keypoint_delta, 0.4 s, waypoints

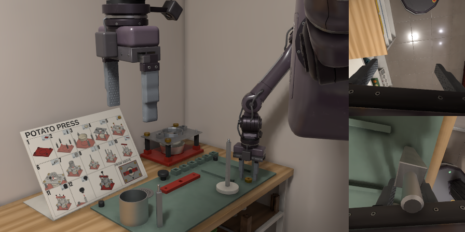R 273 581 1276, 0 100 0, 88 0 -47, 42. L -70 132 557, 0 100 0, 57 0 -82, 110. Base. Camera 615, 0 26 97, 100 1 0

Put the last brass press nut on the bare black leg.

R500512499501499501501499501 L500500500501500500501500500 B500500500
